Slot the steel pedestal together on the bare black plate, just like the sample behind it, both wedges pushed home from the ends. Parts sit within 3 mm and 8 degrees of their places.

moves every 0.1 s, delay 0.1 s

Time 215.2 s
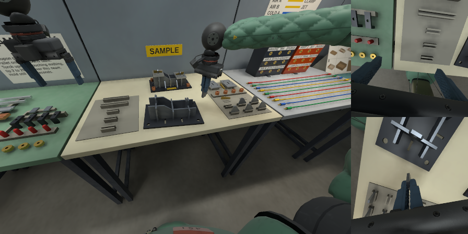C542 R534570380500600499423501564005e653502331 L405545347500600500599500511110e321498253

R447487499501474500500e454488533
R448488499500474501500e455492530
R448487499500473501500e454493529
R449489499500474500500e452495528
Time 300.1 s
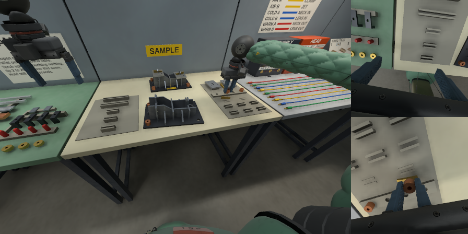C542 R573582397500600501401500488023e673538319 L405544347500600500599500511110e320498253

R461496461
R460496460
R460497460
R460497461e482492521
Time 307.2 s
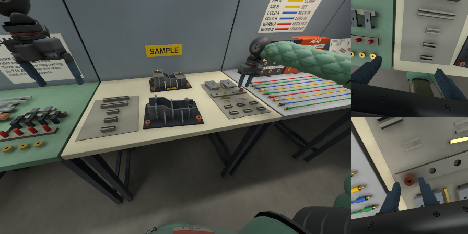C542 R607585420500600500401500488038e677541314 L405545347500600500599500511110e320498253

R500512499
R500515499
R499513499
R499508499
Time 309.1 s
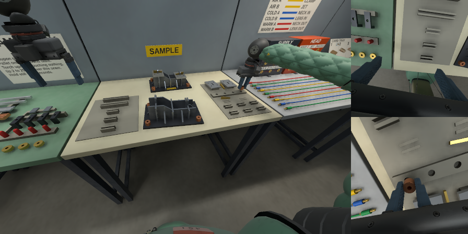C542 R604587418500600500401500489023e676542315 L405545347500600500599500511110e320498253

R451492481
R451497480
R450497480
R450497480e482492523
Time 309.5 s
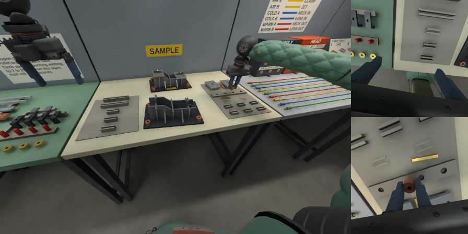C542 R584583411501600500401501488023e672540321 L405545347500600500599500511110e320498253

R451497480
R451496479
R450496479
R450496480
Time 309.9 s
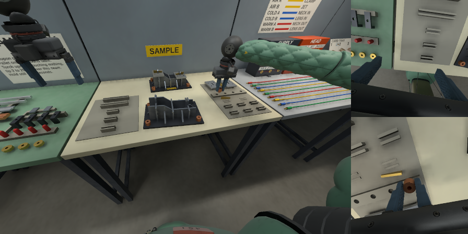C542 R566583404501600500401501489023e665537329 L405545347500600500599500511110e320498253

R451497481e474492527
R451497480e471491528
R452497480e469492528
R455504481
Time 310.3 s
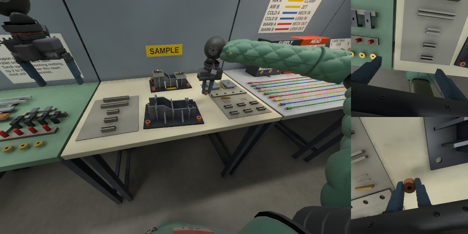C542 R544582396501600500401501489023e655533340 L405545347500600500599500511110e320498253

R459511483
R476516490
R491518495
R501512498
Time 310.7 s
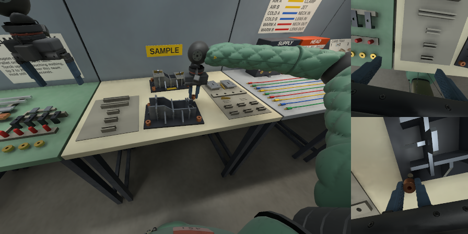C542 R526586388501600500401501488023e646533349 L405545347500600500599500511110e321498253

R502503499
hold
hold
hold
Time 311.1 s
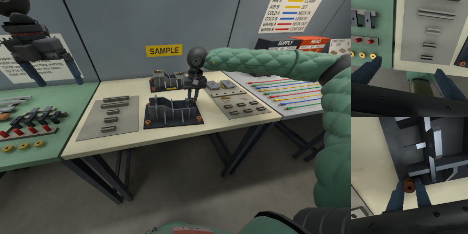C542 R525590388500600500401500488023e645535349 L405545346500600500599500511110e321498253

hold
R502499499
R503499499
hold
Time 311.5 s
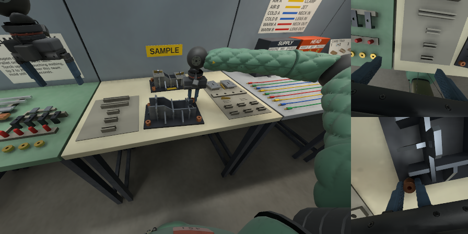C542 R526590388500600500401500488023e646535349 L405545347500600500599500511110e321498253

hold
hold
R500503500
R500508500
R501510500
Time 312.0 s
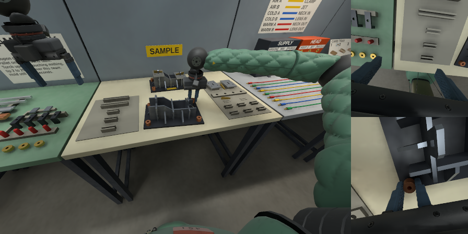C542 R526591388500600500401500488023e646536349 L405545347500600500599500511110e321498253

R501507500e498502502
R501503499
hold
hold
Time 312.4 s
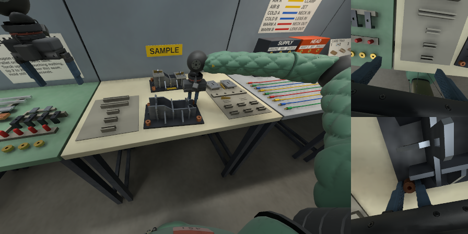C542 R526593388500600500401500488023e646536349 L405545347500600500599500511110e321498253

hold
R501500500500499500512
hold
hold
R500500499
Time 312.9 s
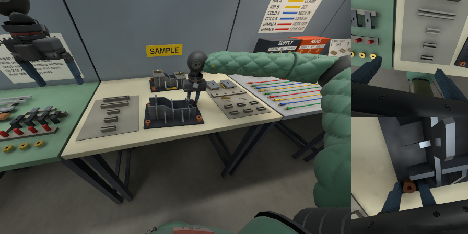C542 R526594388500600500401500488035e646536349 L405545347500600500599500511110e321498253

hold
hold
hold
R501489499
R502478501500500500505
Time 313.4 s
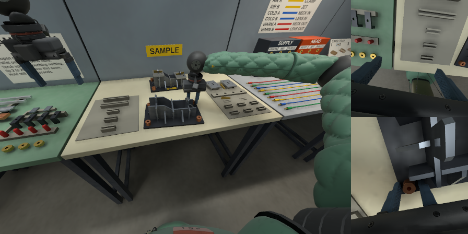C542 R526594388500600500401500488035e646536349 L405545347500600500599500511110e321498253

R509468509
R517465519500498500514
R526474530500496500500e506493494
R532488537500496500508
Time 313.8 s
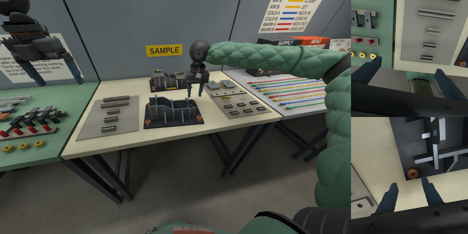C542 R529582393500600500401500486049e647533347 L405545347500600500599500511110e321498253

R535496543500496500500
R536500543500495500509
R535500543501495500500
R535500543501495500509e501505500
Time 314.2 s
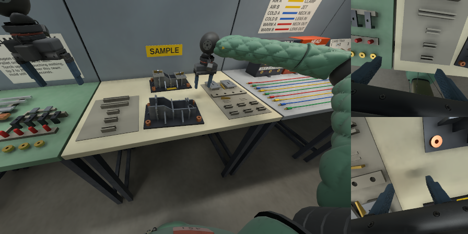C542 R543580410500600499402500480066e651533344 L405545347500600500599500511110e321498253

R534499541501495500500e497502503
R535500543501495500508e496502504
R533504541501496500500
R531508538501496499500
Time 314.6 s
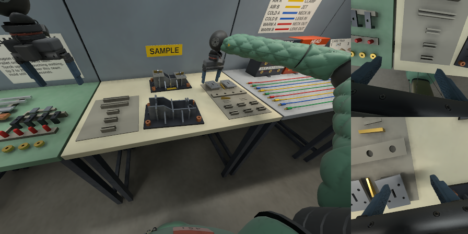C542 R558580428500600500404500473083e652535344 L405545346500600500599500511110e320498253

R519513523
R507517509
R501512501
R500503499500500500500
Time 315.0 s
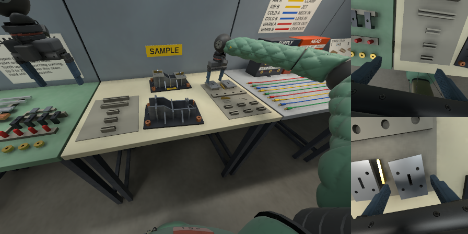C542 R567586439500600500405500469083e651538345 L405545346500600500599500511110e320498253

hold
hold
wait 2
R499498499
hold
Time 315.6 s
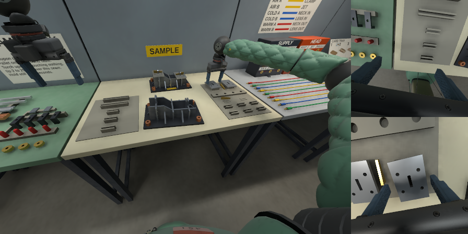C542 R567588439500600500405500469083e651538345 L405545346500600500599500511110e320498253

R499498498
hold
R500498499
hold
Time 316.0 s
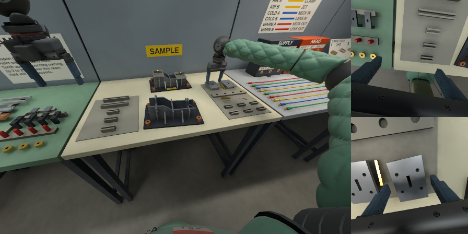C542 R566587439500600500405500469083e651538345 L405545346500600500599500511110e320498253

R500501499
R500507499
R500511499500499500500
R501512500
R501508500
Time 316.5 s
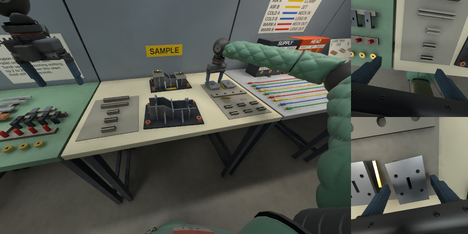C542 R566590439500600500405500469083e651539345 L405545346500600500599500511110e320498253

R500503499
hold
hold
R500498499501500500460
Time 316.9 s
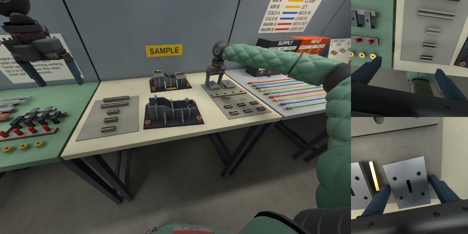C542 R566593439500600500405500468083e651540345 L405545346500600500599500511110e320498253

R500498499500500500460
R501498499500500500460
R500498499500500500490
R500498499500500500490
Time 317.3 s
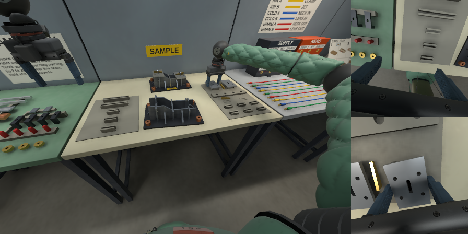C542 R566593439500600500405500468070e651540345 L405545346500600500599500511110e320498253

R500498499500500500490
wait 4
R498490497
R493482493
R480479483500501500500e493492505
R468479472500502500500e491489506
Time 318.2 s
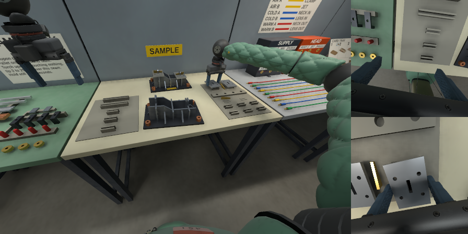C542 R565590438500600500405500469070e651539345 L405545346500600500599500511110e320498253

R462482466500503500500
R461483465500503500500
R460484465500503500500
R460484465500503501500
